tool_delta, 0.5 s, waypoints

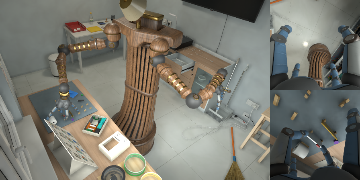R -558 1232 1171, -15 98 -12, 63 0 -78, 68, tips 0 -45 178, 133 0 168, 0 43 178, -133 0 167. L 749 1068 1276, 0 100 0, 23 0 -97, 195, tips 0 110 179, 110 0 179, 0 -110 179, -110 0 179. Base. Camera 1279, 4 62 79, 100 -6 0

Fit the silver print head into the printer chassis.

R496500484500500500485t500508497i491500505m500488496r516500509 L500500500500500500500 B500500500
